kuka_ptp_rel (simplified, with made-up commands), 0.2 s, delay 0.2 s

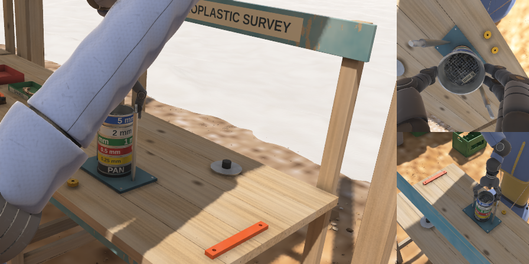R joints 134 5 -112 100 -65 40 55, 660 146 204, 0 0 -100, -65 76 0, 96, tips 0 -64 176, 15 54 178, -15 55 178. Torso joints 468. Base. Camera -196 -837 652, 74 58 -36, 64 -76 9

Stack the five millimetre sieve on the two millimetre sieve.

PTP_REL {A1 -0.27, A2 -0.02, A3 0.00, A4 0.15, A5 0.09, A6 -0.33, A7 0.18}
GRIP(80.8)
